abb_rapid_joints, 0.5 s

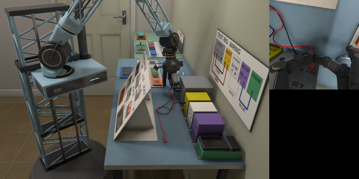R joints -54 33 12 114 -35 32 -57, 386 537 50, 23 0 -97, -85 49 -19, 0, tips 0 -14 158, 30 98 175, 0 7 161, -30 97 175. Torso joints 492. Base. Camera 1170 -339 683, -70 53 -49, 60 80 1
MoveAbsJ [-54.2,33.2,11.8,113.7,-35.2,32.5,-56.9], vmax, fine, tool0;
g_MoveTo 0.0;
Set_thumb [0.0,-14.4,158.0];
Set_index [30.3,97.6,175.0];
Set_middle [0.0,7.2,160.5];
Set_ring [-30.3,96.6,174.9];
Set_torso [492.2];
Set_base [0.0,0.0,0.0];

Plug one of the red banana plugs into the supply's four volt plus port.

MoveAbsJ [-53.2,31.1,12.9,114.6,-34.4,33.5,-58.3], vmax, fine, tool0;
g_MoveTo 16.0;
Set_thumb [0.0,-20.2,158.2];
Set_index [30.3,123.6,158.3];
Set_middle [0.0,18.3,160.3];
Set_ring [-30.3,123.8,158.1];
